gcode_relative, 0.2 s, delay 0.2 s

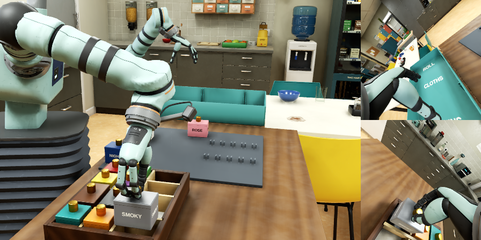R 359 -688 129, 3 3 -100, -51 -86 -4, 10, tips 11 26 106, 20 48 106, 3 49 105. L 565 242 240, 0 0 -100, -100 0 0, 81, tips 13 10 103, 18 -89 104, 3 -90 105. Base. Camera 357 -1286 438, 12 95 -28, 99 -12 1

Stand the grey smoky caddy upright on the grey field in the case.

T1 G91 G1 X0.8 Y0.3 Z-12.2 A0.0 B0.0 C0.0 S0.0
